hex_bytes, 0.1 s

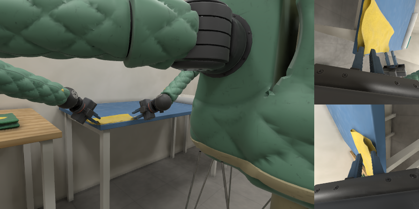R -119 212 1009, -75 46 47, 33 88 -34, 22. L -294 211 863, 33 58 74, 44 -79 43, 16. Base. Camera 1040, 1 14 99, 100 -4 0

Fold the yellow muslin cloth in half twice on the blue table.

7E07FF7B2800800800C3F7FD7F67F57F87FA7FAD49800800800
